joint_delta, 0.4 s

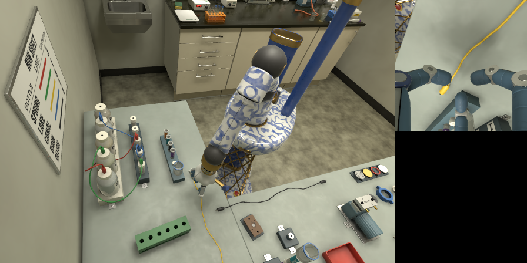R joints 1 39 -7 115 0 28 36, 464 -68 863, -4 -7 -100, 74 -67 2, 30, tips 0 -23 132, 20 11 133, -19 12 132. Torso joints 586. Base. Camera 920 17 1706, -64 -20 -74, -43 89 13

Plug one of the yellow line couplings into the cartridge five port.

R538534529492515464468500t500500500i500500501m500500500 B500500500
